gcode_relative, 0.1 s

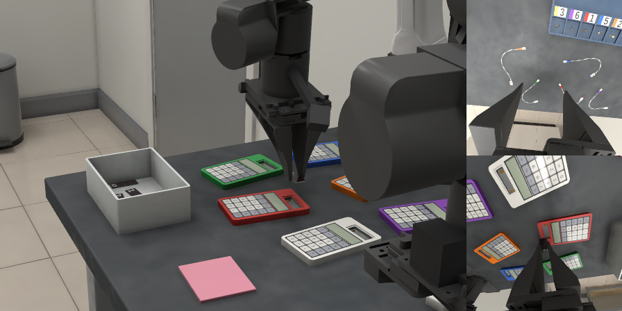R 340 -165 47, -5 -10 -99, 100 -4 -4, 14. L 400 292 112, -1 2 -100, -1 100 2, 75. Camera 744 605 434, -35 -85 -39, -93 38 1

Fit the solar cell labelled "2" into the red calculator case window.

T1 G91 G1 X-0.3 Y0.9 Z-2.2 A0.1 B-0.5 C-0.5 S12.9
